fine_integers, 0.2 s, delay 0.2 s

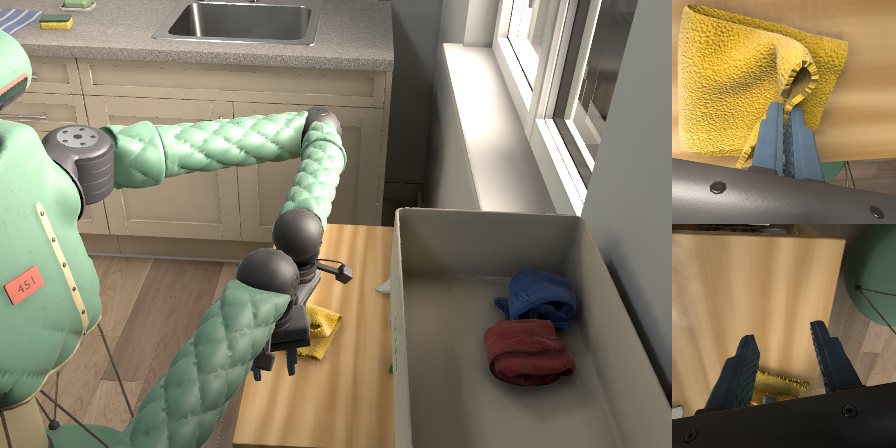R 591 -24 118, -3 13 -99, -87 -49 -4, 43. L 564 162 44, -1 0 -100, -6 -100 0, 4. Camera 897 -751 933, -23 79 -56, 96 29 3
59135,-2435,11788,-26248,15353,1468,4327,56424,16248,4362,31368,-999,-81,409

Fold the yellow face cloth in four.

59151,-2445,11769,-26244,15350,1474,4327,56336,15831,3209,31368,-1002,-61,0
